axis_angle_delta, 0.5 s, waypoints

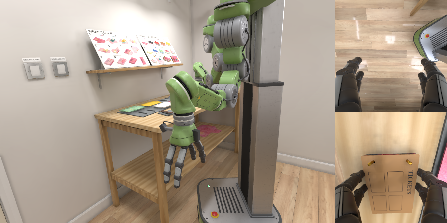R 161 -491 25, 0 0 -100, 85 -52 0, 110, tips 18 -64 147, 18 62 147, -18 62 147, -18 -64 147. L 290 510 5, 0 0 -100, -56 -83 0, 126, tips 18 74 147, 18 -74 147, -18 -74 147, -18 74 147. Base. Camera 286 1011 324, 9 -96 -25, -99 -8 -7

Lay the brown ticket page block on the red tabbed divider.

right position: 0.0 0.0 -0.5; rotation: -0.95 0.16 0.26 0.1; gripper: 11.2; thumb: 0.0 -0.1 0.0; index: 0.0 0.1 0.0; middle: 0.0 0.1 0.0; ring: 0.0 -0.1 0.0
left position: 0.0 0.0 0.0
base: 0.0 0.0 0.0
